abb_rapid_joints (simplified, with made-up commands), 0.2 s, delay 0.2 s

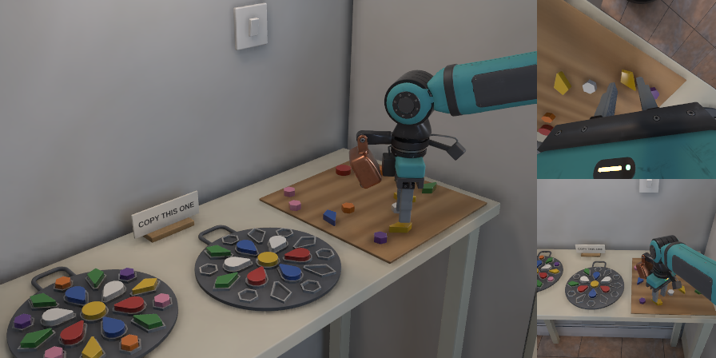R joints -20 -6 113 0 73 -22, 550 182 47, 0 0 -100, -68 74 0, 35. Camera -45 1062 597, 67 -61 -42, -68 -74 -2
MoveAbsJ [-20.5,-6.2,112.8,-0.2,73.1,-22.1], v10, fine, tool0;
g_MoveTo 34.8;

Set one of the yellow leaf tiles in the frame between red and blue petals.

MoveAbsJ [-20.6,-5.8,113.9,-0.2,71.8,-20.7], v40, fine, tool0;
